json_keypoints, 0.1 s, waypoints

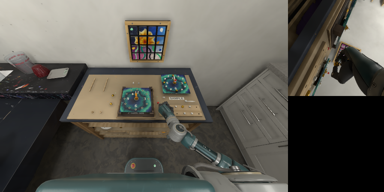R 467 -167 878, 82 -46 -34, 49 87 1, 6, tips 17 32 106, 19 60 107, 6 45 66, -10 42 58, -22 41 52. Base. Head 0 54. Camera 125 -4 1454, 59 0 -81, 0 -100 0
{"arm": {"points": [368.6, -111.4, 918.2, 460.8, -177.7, 877.6, 473.4, -155.5, 877.8], "thumb": [17.5, 31.9, 106.3], "index": [18.5, 60.2, 107.5], "middle": [6.4, 44.6, 65.7], "ring": [-10.1, 42.0, 58.0], "little": [-21.9, 40.8, 52.4]}, "base": [0.0, 0.0, 0.000], "head": [-0.001, 0.941]}

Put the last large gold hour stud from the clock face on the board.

{"arm": {"points": [357.3, -110.3, 897.4, 454.8, -176.0, 871.4, 465.3, -156.9, 871.5], "thumb": [17.9, 33.6, 105.0], "index": [19.0, 56.2, 105.9], "middle": [6.5, 44.6, 64.9], "ring": [-10.2, 42.0, 58.0], "little": [-21.1, 40.4, 52.0]}, "base": [0.8, 0.5, 0.000]}
